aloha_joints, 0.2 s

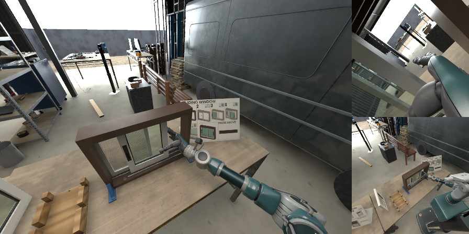R joints 31 44 -50 103 125 0 16, 579 -5 182, 16 99 1, 99 -16 0, 96, tips 16 -27 117, 25 121 117, 4 153 102, -18 145 97, -38 123 85. Torso joints 652. Base. Head -8 35. Camera 141 -16 630, 81 -11 -58, -14 -99 0
[0.536, 0.765, -0.881, 1.791, 2.175, 0.003, 0.278, 1.00, 0.016, -0.027, 0.117, 0.025, 0.121, 0.117, 0.004, 0.153, 0.102, -0.018, 0.145, 0.097, -0.038, 0.123, 0.085, 0.652, 0.000, 0.000, 0.000, -0.141, 0.610]

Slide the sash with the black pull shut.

[0.391, 0.805, -0.807, 1.911, 2.135, 0.066, 0.278, 1.00, 0.016, -0.028, 0.116, 0.026, 0.127, 0.112, 0.004, 0.153, 0.102, -0.018, 0.145, 0.098, -0.038, 0.123, 0.085, 0.652, 0.000, 0.000, 0.000, -0.140, 0.611]
